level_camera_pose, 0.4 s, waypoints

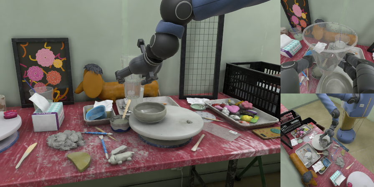R -28 197 783, -35 56 75, 91 1 42, 64, tips 0 -44 176, 15 42 178, -15 42 178. Camera 409, 0 31 95, 100 0 0
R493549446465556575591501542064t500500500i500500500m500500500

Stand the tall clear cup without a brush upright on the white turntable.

R501549446465555576591501541049t500509498i500492499m500492499
